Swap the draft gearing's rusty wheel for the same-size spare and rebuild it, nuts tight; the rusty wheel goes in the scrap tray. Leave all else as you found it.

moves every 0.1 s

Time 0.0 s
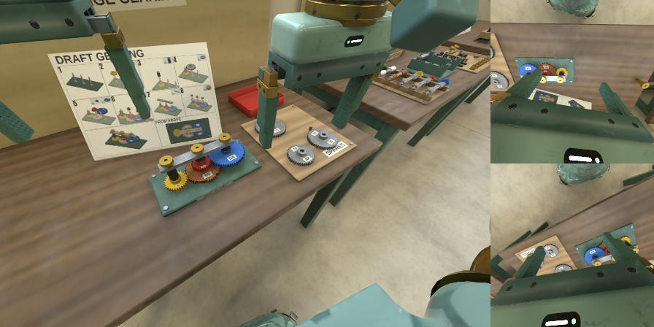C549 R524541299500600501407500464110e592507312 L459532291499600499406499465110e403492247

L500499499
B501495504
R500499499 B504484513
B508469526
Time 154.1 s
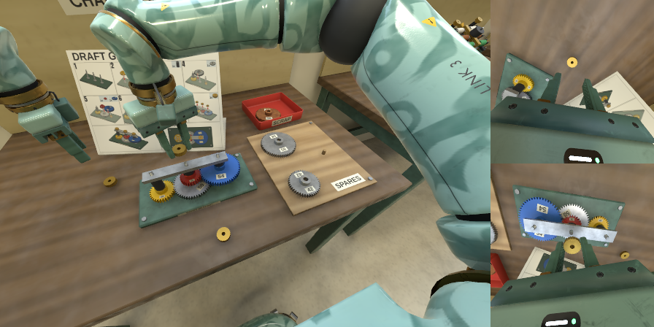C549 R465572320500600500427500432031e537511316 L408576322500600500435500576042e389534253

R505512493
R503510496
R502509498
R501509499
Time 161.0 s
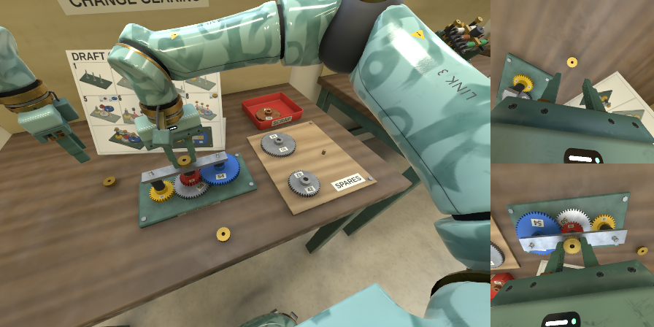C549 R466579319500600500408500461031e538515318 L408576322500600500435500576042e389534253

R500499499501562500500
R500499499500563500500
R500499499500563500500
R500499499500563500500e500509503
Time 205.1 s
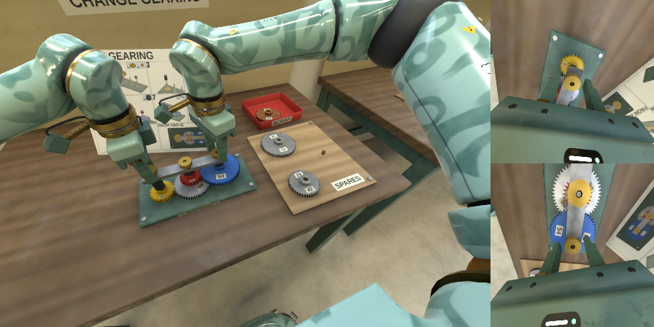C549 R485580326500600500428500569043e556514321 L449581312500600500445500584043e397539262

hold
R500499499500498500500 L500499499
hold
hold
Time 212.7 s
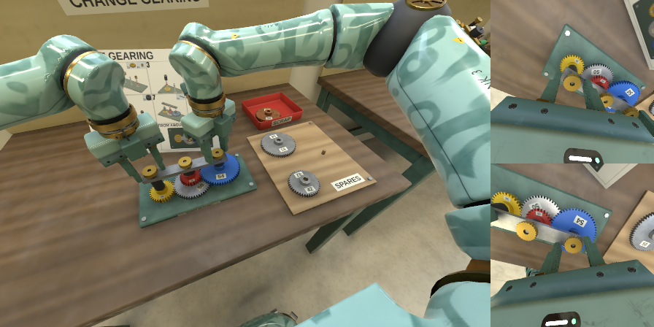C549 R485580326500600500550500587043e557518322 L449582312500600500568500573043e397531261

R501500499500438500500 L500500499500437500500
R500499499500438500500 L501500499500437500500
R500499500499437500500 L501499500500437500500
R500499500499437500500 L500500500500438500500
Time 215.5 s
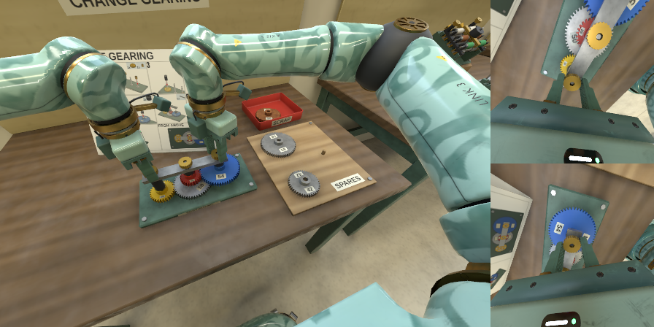C549 R485580327499600500568501427032e558525324 L449582312500600500548499412031e398522261

hold
hold
hold
hold
hold
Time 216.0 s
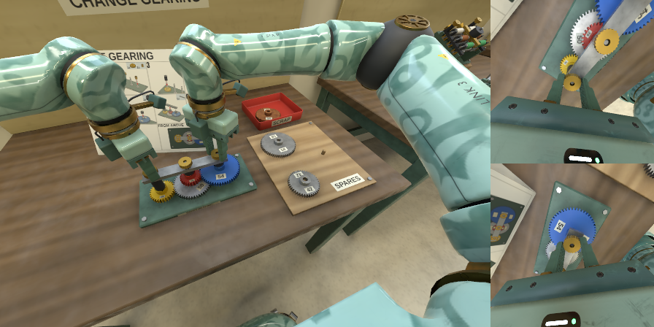C549 R485580327500600501584501446030e557524324 L449582312500600500569500428030e397523261

R501499500500499500513
hold
hold
R500500499
R500500499500503500500 L500499499500503500500
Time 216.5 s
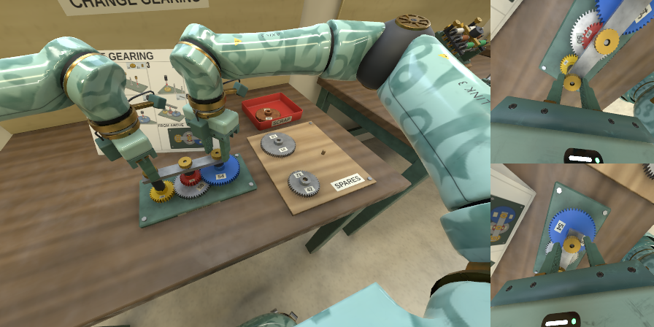C549 R485580327500600501584501446043e558524324 L449582312500600500569500428030e397523261

R500500499500518500500 L500499499500518500500
R500499499501534500500 L500499499500534500500
R500499499501543500500 L500499499500543500500
R500499499500545500500 L500499499500545500500
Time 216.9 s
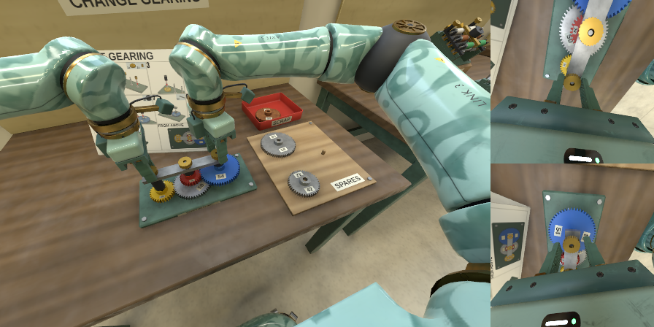C549 R485580327500600501556501417043e557525324 L449582312500600499536499407030e398521260

R500500500500545501500 L501499499500545500500
R500500500500487500500 L500499499500488500500
R500499499
hold
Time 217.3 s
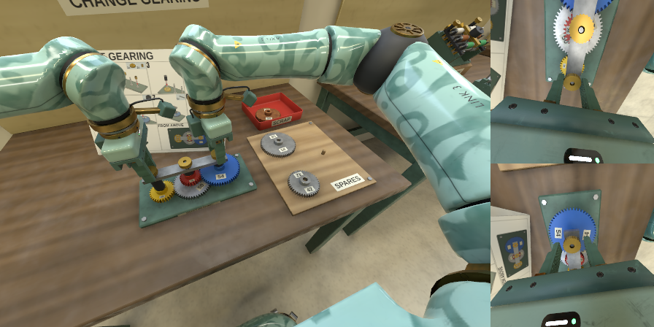C549 R485581327500600501552501415043e557526324 L449582312500600499531499405031e398521260

L500500499500499500500
hold
R501496499
R501487499
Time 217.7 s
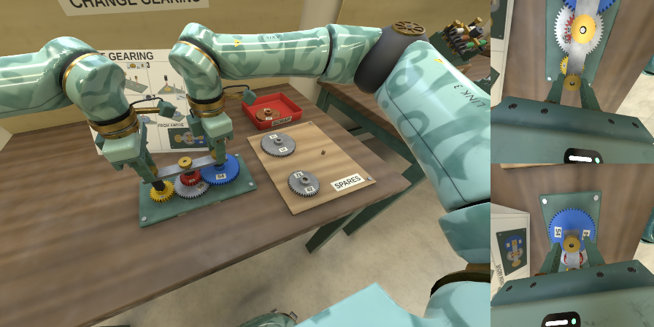C549 R485580327500600501552501415043e557525324 L449582312500600499531499405030e398521260

R505478499 L500500499500499500513
R517471497
R531473496499500500500 L501495500
R543481494 L501486500
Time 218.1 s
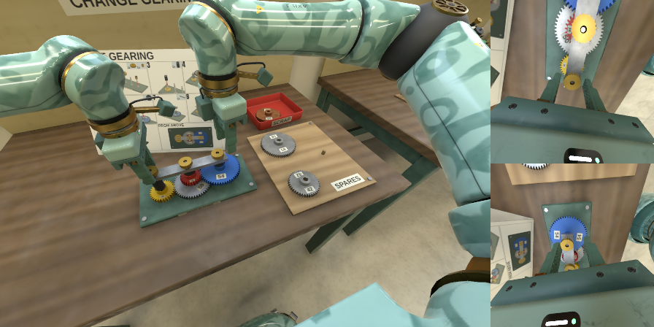C549 R494569326500600501552501415043e564520323 L449581312500600499532499405043e398521260

R550489494 L498477496
R552492493 L490471487
R548492493 L481471477501500501500
R540494494 L473480467
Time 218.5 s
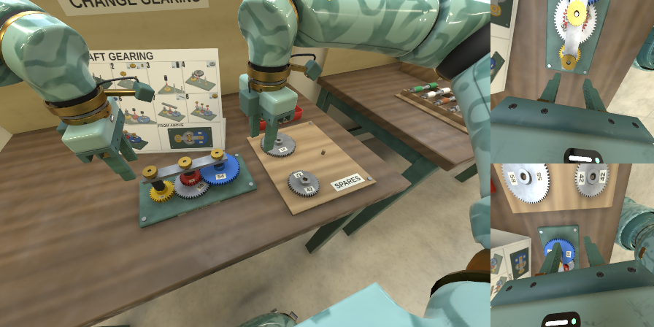C549 R514566323499600501552501415043e584519319 L443570306500600501532501405043e394515255

R531496496 L469489461
R521497497 L467493460
R512498498 L469494463
R506499499 L474495469
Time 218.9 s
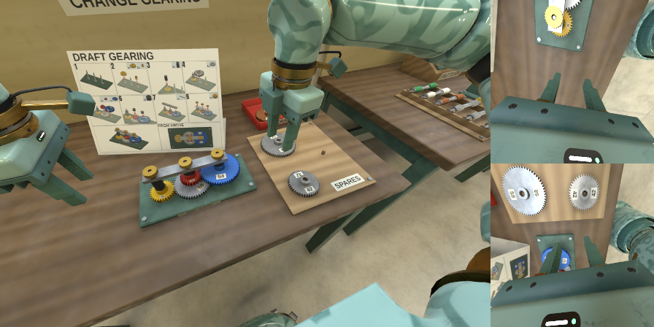C549 R522565323499600500552501415043e593519316 L431567290500600501532501405043e383514238

L480496475
L487497483
L493498490
L497499495
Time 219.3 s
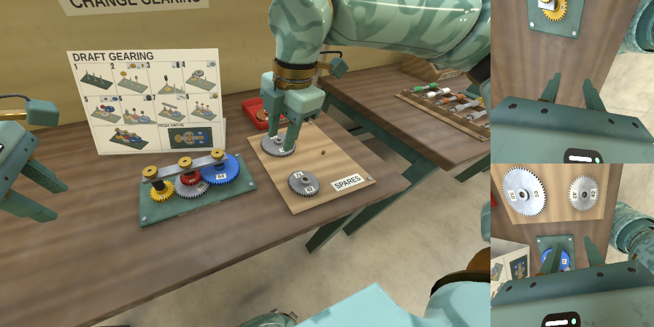C549 R522565323500600500552500415043e594519316 L426566284500600500532500405043e379515228

hold
hold
R500499499
hold
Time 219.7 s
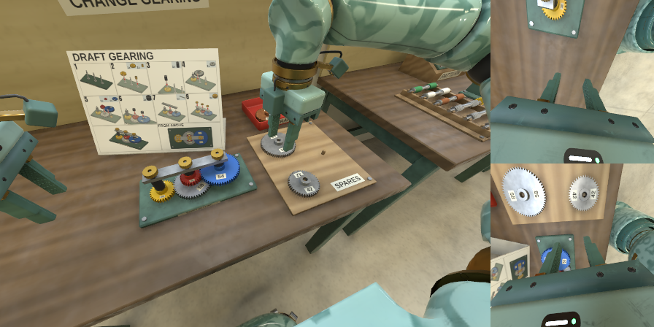C549 R522565323500600500552500415043e594519316 L426566284500600500532500405043e379515228

hold
hold
hold
hold
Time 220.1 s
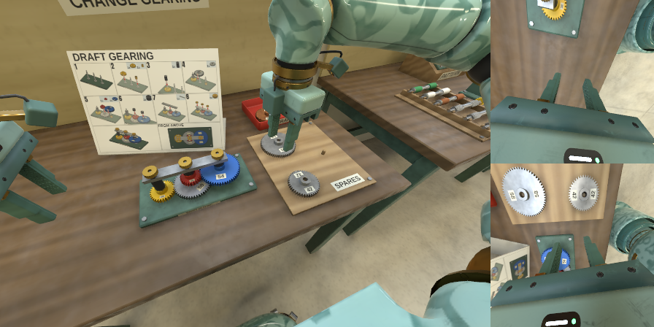C549 R522565323500600500552500415043e594519316 L426566284500600500532500405043e379515228

done
